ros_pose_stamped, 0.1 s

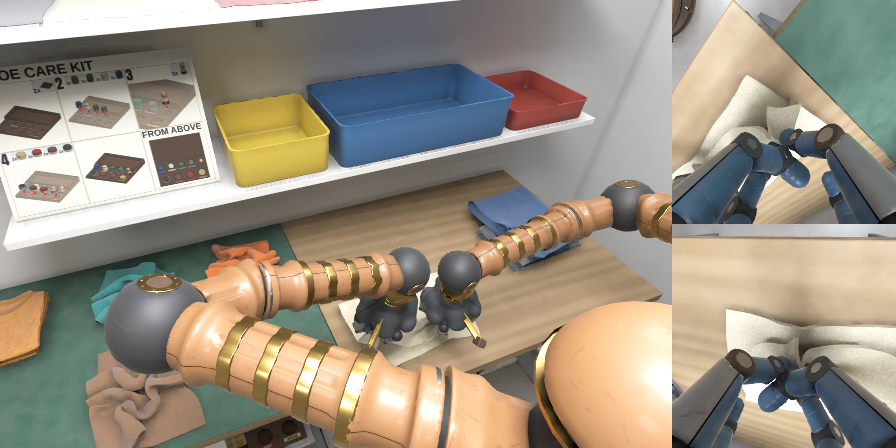R 561 10 51, 25 -23 -94, 67 74 0, 0, tips 0 -1 173, -21 0 142, -1 17 179, -90 0 179. L 556 207 116, 31 0 -95, 0 100 0, 2, tips 0 7 176, -21 0 142, 0 -15 177, -85 0 179. Base. Camera 19 506 920, 72 -27 -64, -35 -94 1
right_pose: {position: {x: 0.5614, y: 0.0103, z: 0.0514}, orientation: {x: 0.355, y: 0.919, z: -0.062, w: 0.162}}
right_gripper: {position: 0.0000}
right_thumb: {thumb_x: 0.0000, thumb_y: -0.0013, thumb_z: 0.1725}
right_index: {index_x: -0.0208, index_y: 0.0001, index_z: 0.1416}
right_middle: {middle_x: -0.0011, middle_y: 0.0172, middle_z: 0.1788}
right_ring: {ring_x: -0.0895, ring_y: 0.0002, ring_z: 0.1789}
left_pose: {position: {x: 0.5560, y: 0.2070, z: 0.1156}, orientation: {x: 0.001, y: 0.988, z: -0.002, w: 0.156}}
left_gripper: {position: 0.0023}
left_thumb: {thumb_x: 0.0000, thumb_y: 0.0065, thumb_z: 0.1761}
left_index: {index_x: -0.0208, index_y: 0.0000, index_z: 0.1419}
left_middle: {middle_x: -0.0004, middle_y: -0.0154, middle_z: 0.1775}
left_ring: {ring_x: -0.0846, ring_y: 0.0001, ring_z: 0.1789}
base: {forward: 0.0000, left: 0.0000, turn_left: 0.000}

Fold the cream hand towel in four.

right_pose: {position: {x: 0.5622, y: 0.0080, z: 0.0538}, orientation: {x: 0.345, y: 0.922, z: -0.061, w: 0.162}}
right_thumb: {thumb_x: 0.0000, thumb_y: 0.0050, thumb_z: 0.1683}
right_index: {index_x: -0.0203, index_y: 0.0000, index_z: 0.1423}
right_middle: {middle_x: 0.0002, middle_y: 0.0026, middle_z: 0.1711}
right_ring: {ring_x: -0.0897, ring_y: 0.0002, ring_z: 0.1792}
left_pose: {position: {x: 0.5574, y: 0.2056, z: 0.1159}, orientation: {x: 0.001, y: 0.988, z: -0.001, w: 0.156}}
left_gripper: {position: 0.0000}
left_thumb: {thumb_x: 0.0000, thumb_y: -0.0050, thumb_z: 0.1688}
left_index: {index_x: -0.0203, index_y: 0.0000, index_z: 0.1426}
left_middle: {middle_x: 0.0003, middle_y: -0.0023, middle_z: 0.1704}
left_ring: {ring_x: -0.0852, ring_y: 0.0001, ring_z: 0.1789}
base: {forward: -0.0001, left: 0.0000, turn_left: 0.000}
